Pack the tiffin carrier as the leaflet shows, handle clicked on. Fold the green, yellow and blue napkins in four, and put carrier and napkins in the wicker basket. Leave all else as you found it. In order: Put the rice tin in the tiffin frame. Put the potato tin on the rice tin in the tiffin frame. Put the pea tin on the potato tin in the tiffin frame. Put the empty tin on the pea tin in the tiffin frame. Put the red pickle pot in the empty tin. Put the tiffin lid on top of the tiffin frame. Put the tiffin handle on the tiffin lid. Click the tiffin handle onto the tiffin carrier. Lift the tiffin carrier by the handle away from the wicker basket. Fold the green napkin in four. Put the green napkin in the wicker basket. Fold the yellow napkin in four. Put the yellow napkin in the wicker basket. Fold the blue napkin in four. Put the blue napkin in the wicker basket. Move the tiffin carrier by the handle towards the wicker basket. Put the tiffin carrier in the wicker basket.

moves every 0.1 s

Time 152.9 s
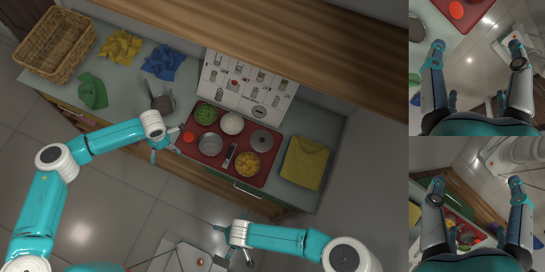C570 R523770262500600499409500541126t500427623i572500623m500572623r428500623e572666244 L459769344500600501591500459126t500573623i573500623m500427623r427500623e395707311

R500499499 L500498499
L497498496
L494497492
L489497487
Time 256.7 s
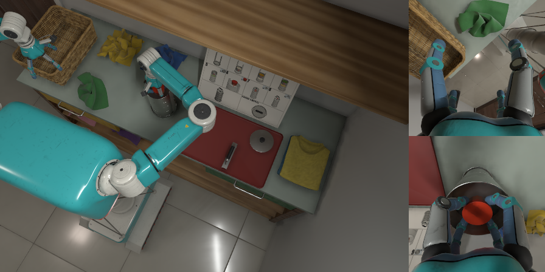C570 R451787414500600500465500594042t500472623i528500622m500528622r473500622e497736358 L339762433500600500591500459126t500573623i573500623m500427623r427500623e270731429

R499505499i487501496m503488496r510501497
R500503500i487501496m503488496r510501497
R500502500i487501496m503488496r510501497
Ri488501496m503488496r510501497
Ri488501496m503488496r510501497
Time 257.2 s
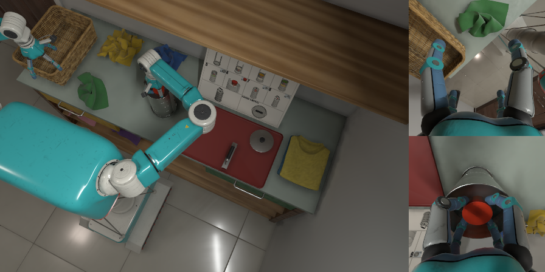C570 R451789414500600501466499594042t500472623i528500622m500528622r473500622e497737358 L339762433500600500591500459126t500573623i573500623m500427623r427500623e270731429

Ri488501496m503488496r510501497
Ri488501496m503488496r510501497
Rt500506498i491501497m502491497r508501498
Rt500502499i497500499m501497499r503500499
Rt500499500i501500500m500501500r499500500
Rt500498500i502500500m500502500r498500500
Rt500497500i504500500m500504500r496500500
Rt500497500
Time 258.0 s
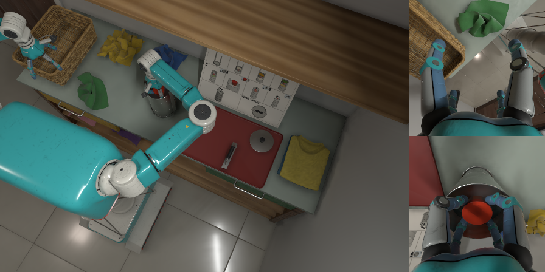C570 R451789414500600501466499594046t500469623i529500623m500529622r472500623e497737358 L339762433500600500591500459126t500573623i573500623m500427623r427500623e270731429

Ri504500500m500504500r495500500
Ri505500500m500505500
Ri506500500m500506500r494500500
Rm500507500r493500500
Ri507500500r492500500
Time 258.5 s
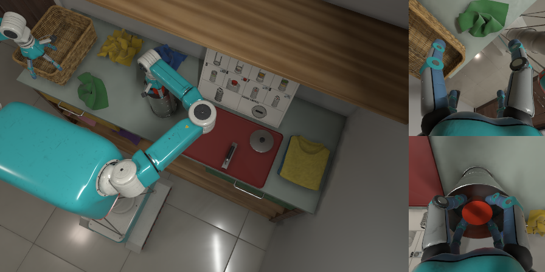C570 R451789414500600501466499594048t500468623i529500622m500529622r472500622e497737358 L339762433500600500591500459126t500573623i573500623m500427623r427500623e270731429

Ri508500500m500508501r491500500
hold
Ri509500500m500509501r490500500
Ri510500500m500510501r489500501
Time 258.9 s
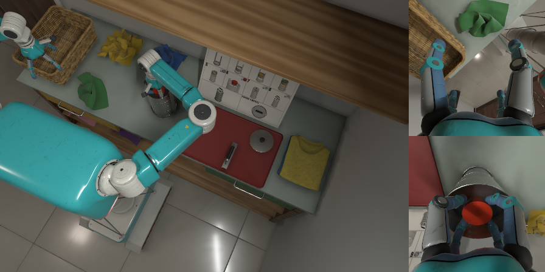C570 R451789414500600501466499594048t500468623i529500622m500530622r472500622e497737358 L339762433500600500591500459126t500573623i573500623m500427623r427500623e270731429

Ri511500500r488500501
Rm500511501r487500501
Ri512500500r487500501
R500497499i513500500m500511501r486500501
